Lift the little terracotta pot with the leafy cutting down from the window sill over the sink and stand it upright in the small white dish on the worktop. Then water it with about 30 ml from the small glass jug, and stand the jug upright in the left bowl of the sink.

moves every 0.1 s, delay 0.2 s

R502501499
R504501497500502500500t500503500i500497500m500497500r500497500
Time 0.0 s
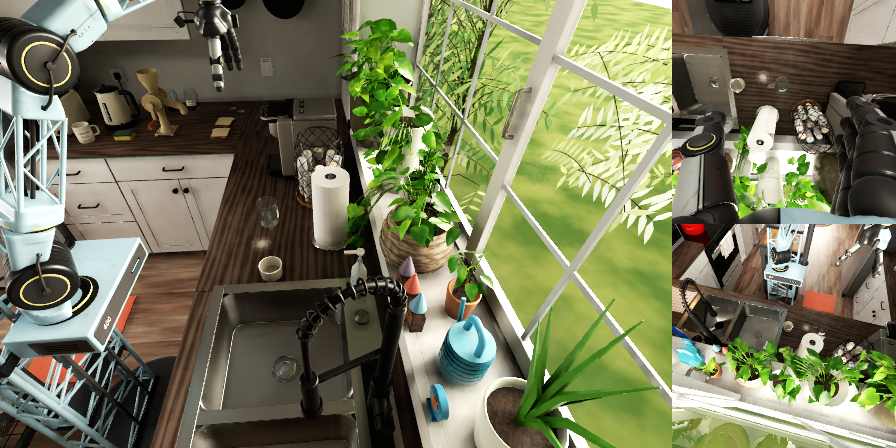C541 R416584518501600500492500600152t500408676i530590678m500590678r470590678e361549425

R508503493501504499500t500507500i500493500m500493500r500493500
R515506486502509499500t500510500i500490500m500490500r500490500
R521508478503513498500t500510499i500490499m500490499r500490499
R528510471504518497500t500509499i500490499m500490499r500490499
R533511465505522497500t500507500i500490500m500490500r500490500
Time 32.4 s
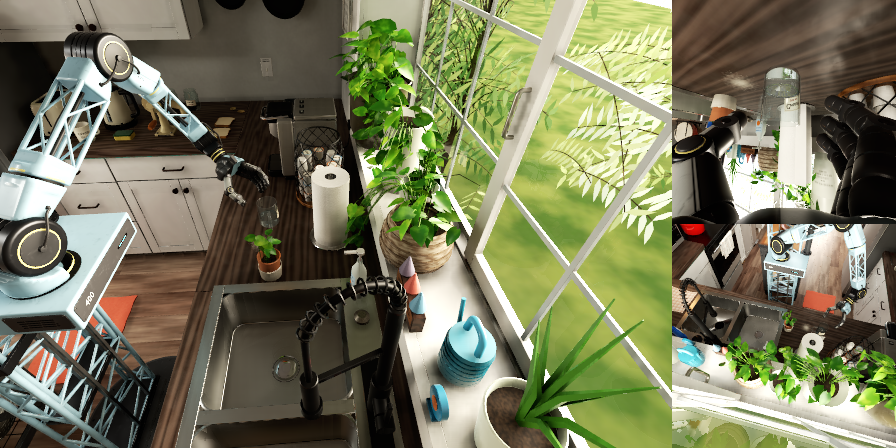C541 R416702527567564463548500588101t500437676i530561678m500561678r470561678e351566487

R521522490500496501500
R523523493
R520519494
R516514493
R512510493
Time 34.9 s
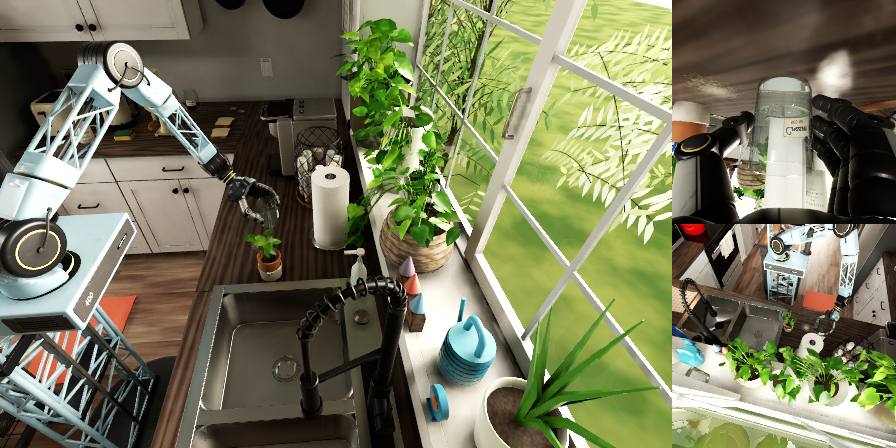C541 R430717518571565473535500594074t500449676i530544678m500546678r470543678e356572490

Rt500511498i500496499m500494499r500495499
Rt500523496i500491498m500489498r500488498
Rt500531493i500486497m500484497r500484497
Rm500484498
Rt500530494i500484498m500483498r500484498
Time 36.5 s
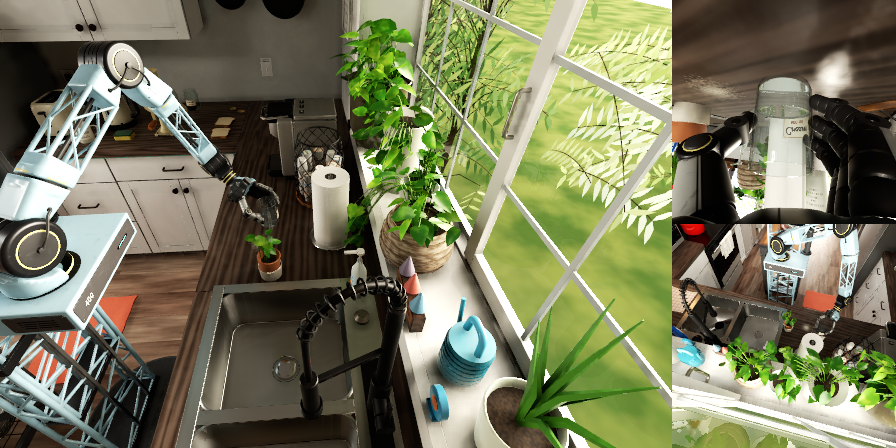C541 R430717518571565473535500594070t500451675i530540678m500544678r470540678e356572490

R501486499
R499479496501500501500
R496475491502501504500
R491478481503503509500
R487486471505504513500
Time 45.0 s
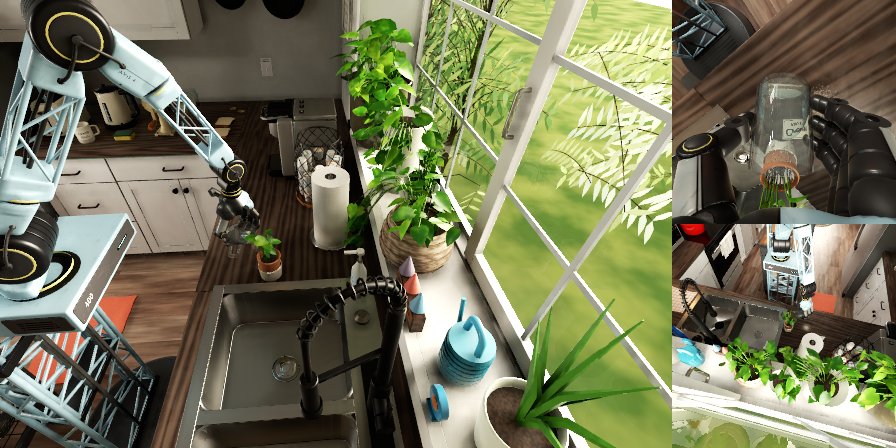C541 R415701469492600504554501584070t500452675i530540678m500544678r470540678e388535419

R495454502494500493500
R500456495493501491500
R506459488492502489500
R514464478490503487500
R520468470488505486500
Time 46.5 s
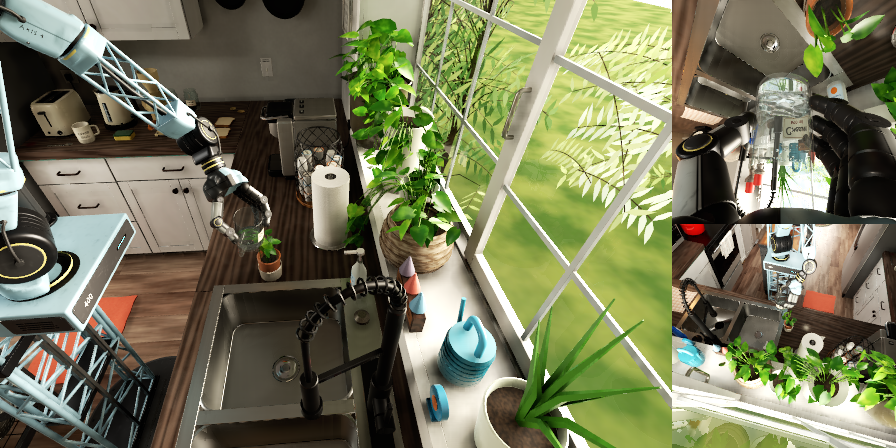C541 R440662428545578457569500573070t500452675i530540678m500544678r470540678e356520415

R534539458496500496500
R533540458497500496500
R533541458497500497500
R532541458497500497500
R532542460497499497500
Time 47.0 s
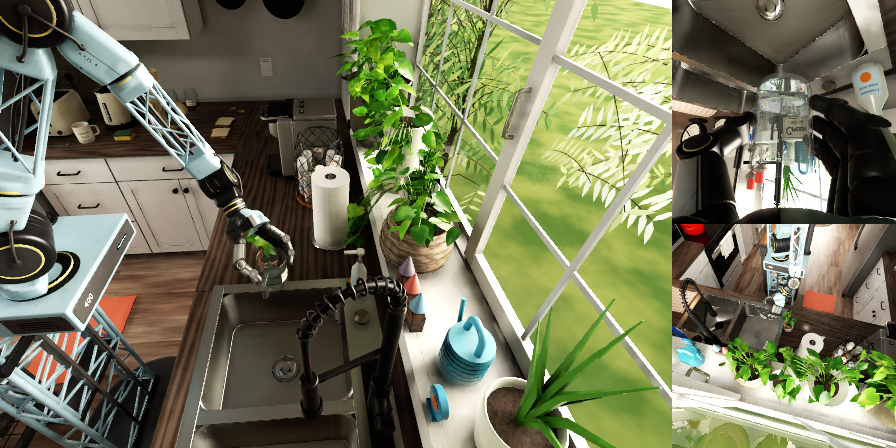C541 R457680406551571451569500572070t500452675i530540678m500544678r470540678e376530425

R531544462498499497500
R528547466
R526549470499500498500
R522553476
R518556481
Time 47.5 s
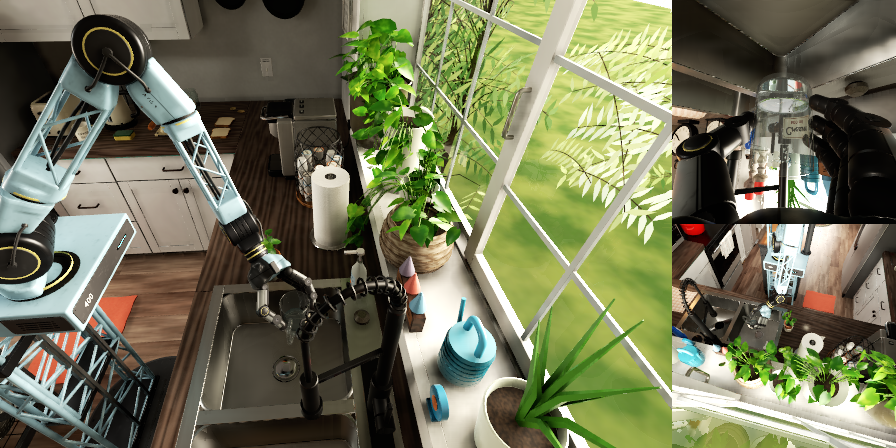C541 R473702386554567449569500572070t500452675i530540678m500544678r470540678e402549429

R515556485
R512555489500499500500
R509553492
R507551495e521537497
R505548495
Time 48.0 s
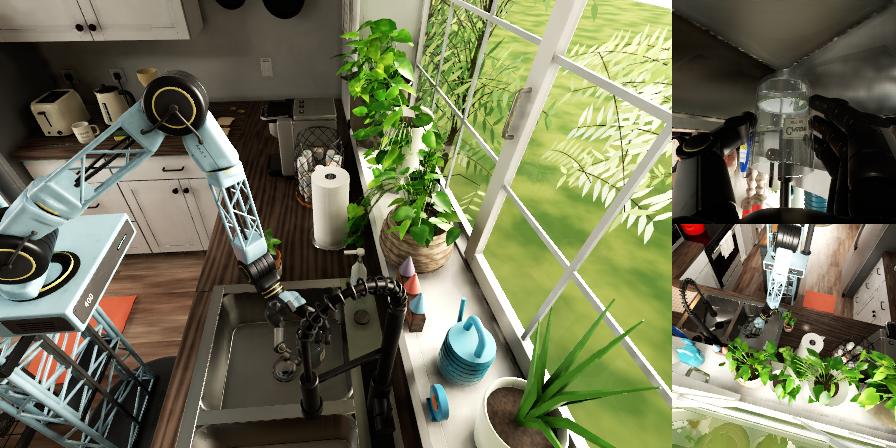C541 R482729376554566448569500572070t500452675i530540678m500544678r470540678e425575426

R503544496
R502536497
R501528498
R501520500
R501516501
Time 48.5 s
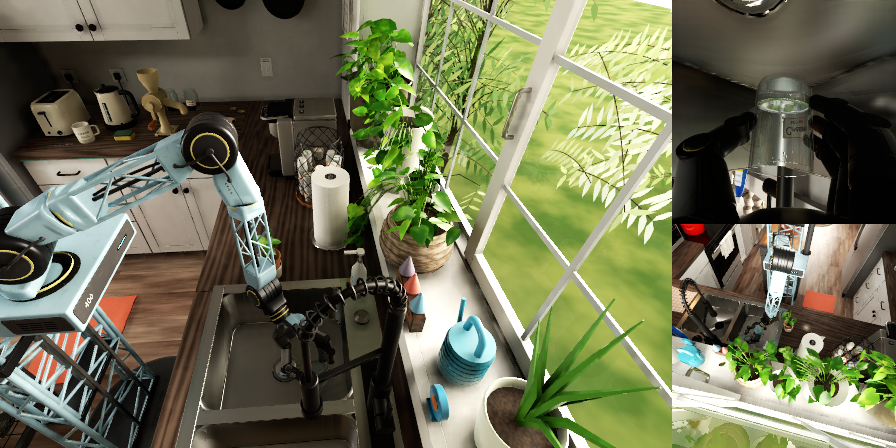C541 R484752374555565448569500572070t500452675i530540678m500544678r470540678e435596425

R500515500
R500514500
R501508500
hold
hold
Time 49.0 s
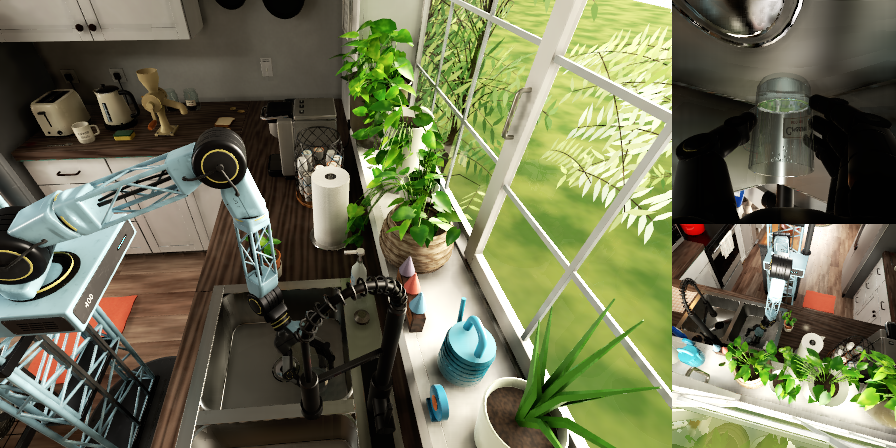C541 R484761374555566448569500573070t500452675i530540678m500544678r470540678e438604424

hold
hold
hold
R501502500
hold
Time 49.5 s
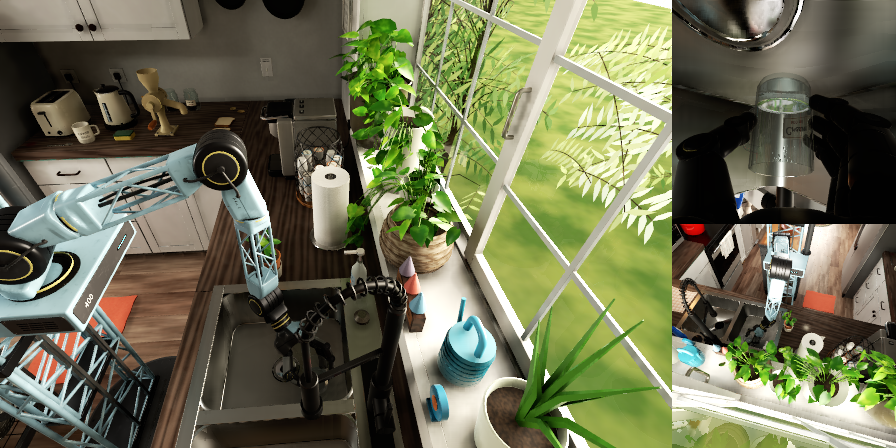C541 R484762374555566448569500573070t500452675i530540678m500544678r470540678e439605424

hold
hold
R501502500t500523496i500488498m500487498r500488498
Rt500508499i500496499m500496499r500496499
Rt500499500i500501500m500501500r500501500
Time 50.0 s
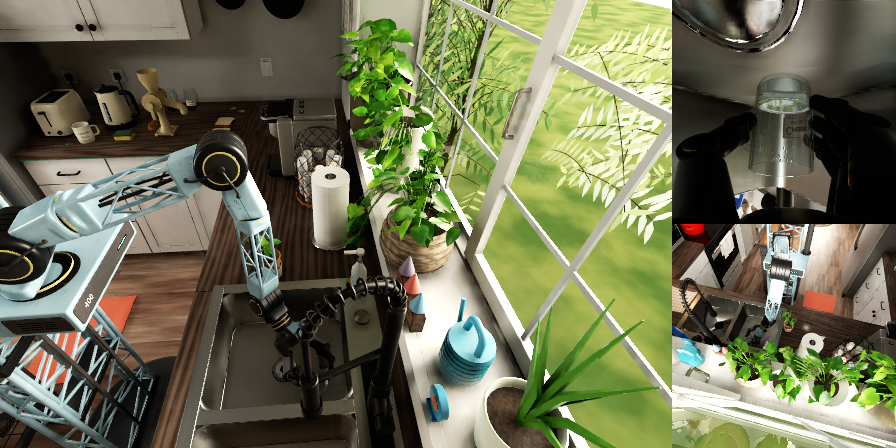C541 R484762374555566448569500573070t500452675i530540678m500544678r470540678e439605424

hold
R501501500i500501500m500501500r500501500
Rt500499500i500501500
Rt500498500i500503500m500503500r500503500
Rt500494500i500509500m500507500r500509500
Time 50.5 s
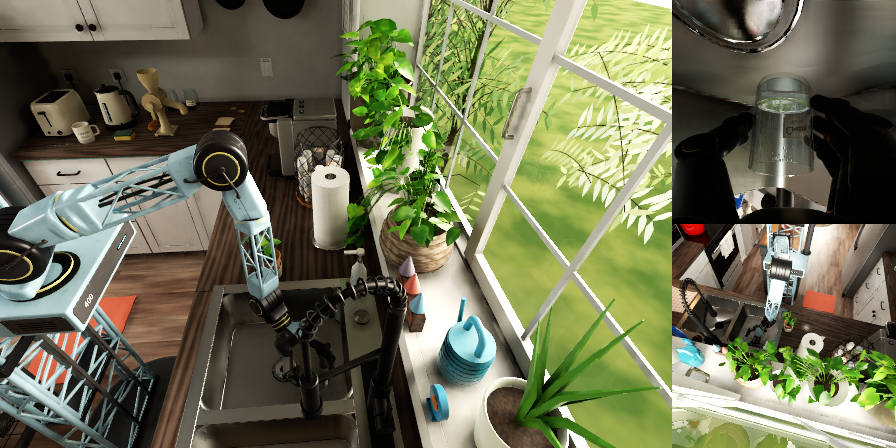C541 R484762374555566448569500573074t500449676i530542678m500546678r470542678e439605424

Rt500490500i500513500m500509500r500514500
Rt500489500i500514500m500510500r500514500
Rt500491500i500511500m500508500r500510500
Rt500496500i500506500
Rt500499500
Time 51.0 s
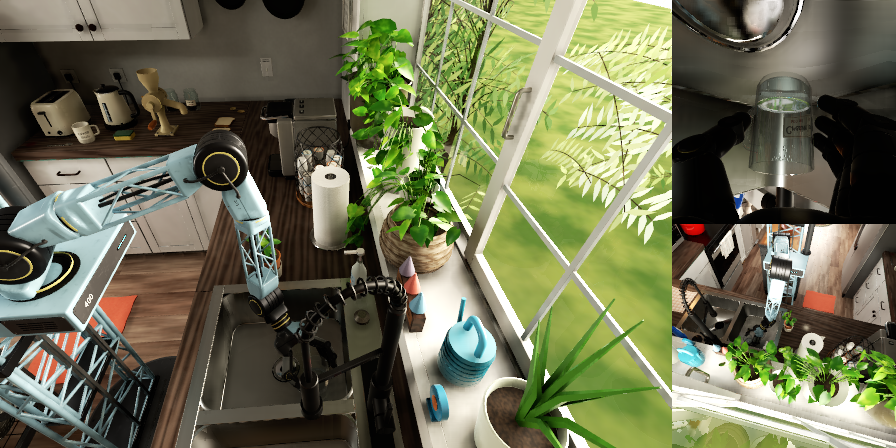C541 R484762374555566448569500573091t500441676i530554678m500555678r470555678e439605424

hold
R501501500e496490504
R498496503
R494489507
R491482510
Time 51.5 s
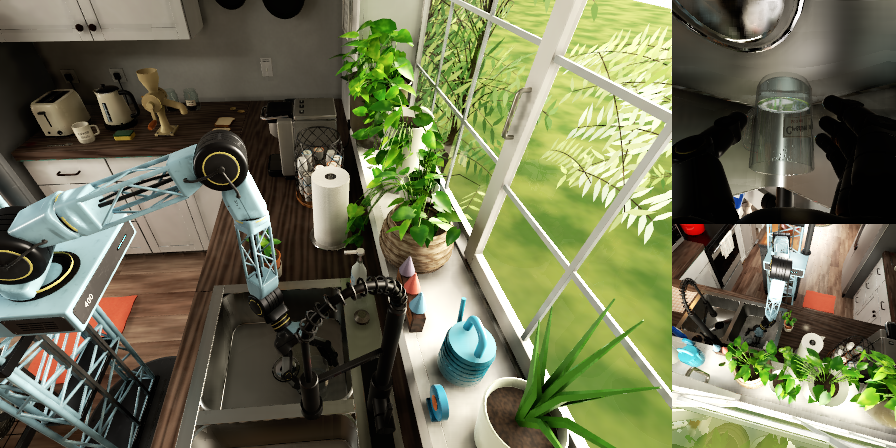C541 R484762373555566448569500573099t500437676i530560678m500560678r470560678e438605425

R489478511
R491473510
R493469507501501501500
R497462503501501502500e476448498
R500455499502500503500e471441494
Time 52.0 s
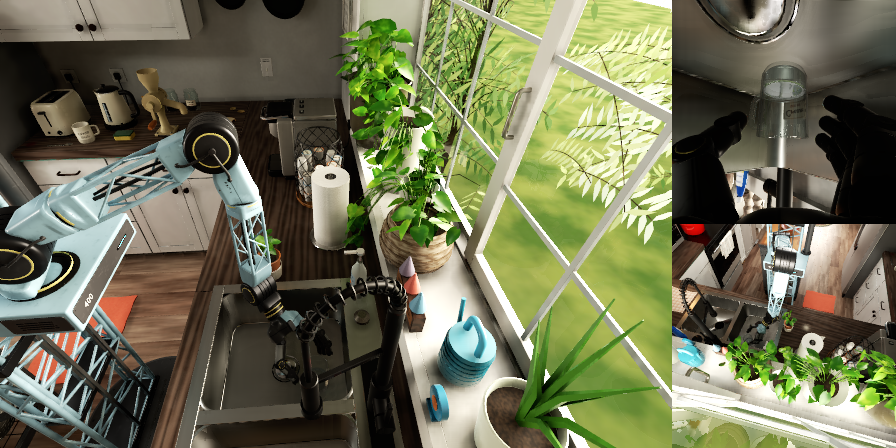C541 R479751378555566448569500573099t500437676i530560678m500560678r470560678e434594428

R502452496503500504500e467436488
R503451494505500505500e463435485
R503450492506501507500e456436490
R503449492507501508500e451438492
R503454493506501508500e453447495
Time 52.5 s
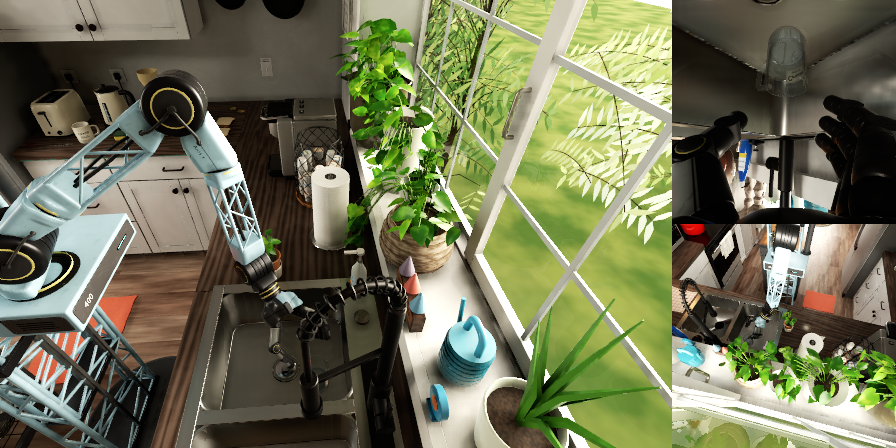C541 R478727378551571452568500573099t500437676i530560678m500560678r470560678e421569424

R503462493505500507500e458458501
R503474495504500505500e466470505
R503484498e474479504
R503493500501501501500e481484499
Re486486495
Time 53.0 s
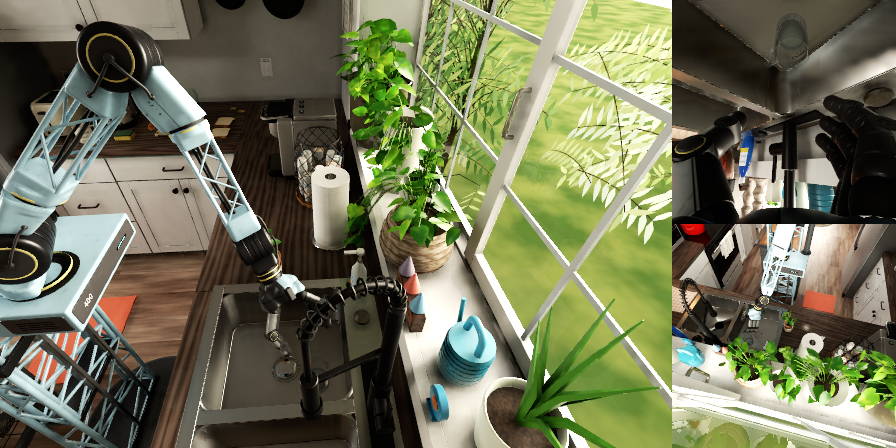C541 R478705375543581460568500573099t500437676i530560678m500560678r470560678e404550425

hold
hold
hold
R502500500
hold
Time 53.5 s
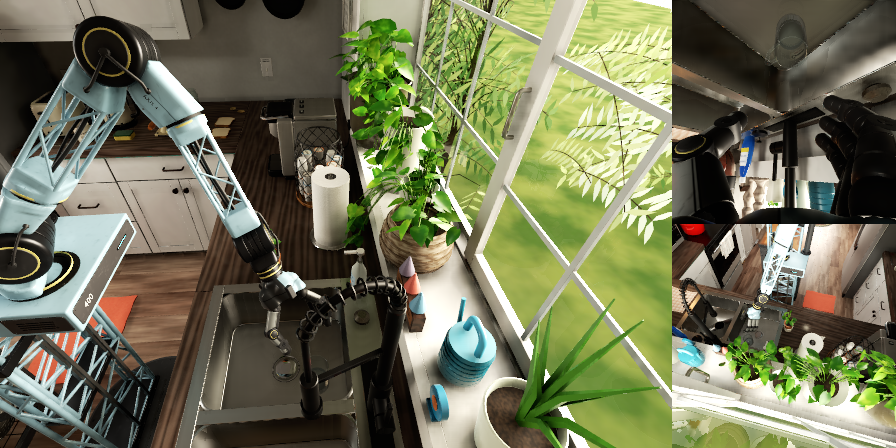C541 R478703374542582461569499573099t500437676i530560678m500560678r470560678e403549427

hold
hold
hold
hold
hold
